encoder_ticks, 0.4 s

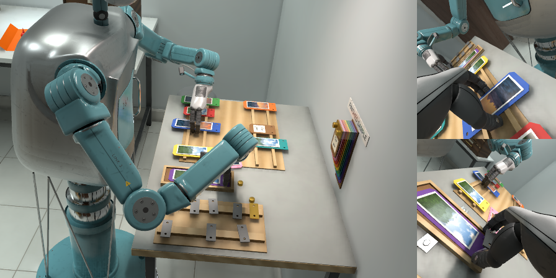R joints 45 28 -34 104 74 -90 -44, 445 -103 27, -1 2 -100, -3 100 2, 50, tips 15 15 124, 21 79 125, 4 79 125. L joints 29 53 -32 128 82 -77 -40, 338 169 16, 0 -1 -100, 2 100 -1, 55, tips 15 -10 125, 21 -81 126, 4 -81 126. Torso joints 271. Base. Camera 390 -1080 808, 0 83 -56, 100 5 7
2557,2362,1661,3226,2892,1029,1545,50,15,15,124,21,79,125,4,79,125,2379,2646,1681,3509,2977,1174,1595,55,15,-10,125,21,-81,126,4,-81,126,271,0,0,2048

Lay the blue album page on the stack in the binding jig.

2567,2362,1665,3234,2900,1019,1557,50,15,15,124,21,79,125,4,80,125,2379,2646,1681,3510,2977,1174,1595,41,15,-14,125,21,-78,125,4,-80,126,271,0,0,2048
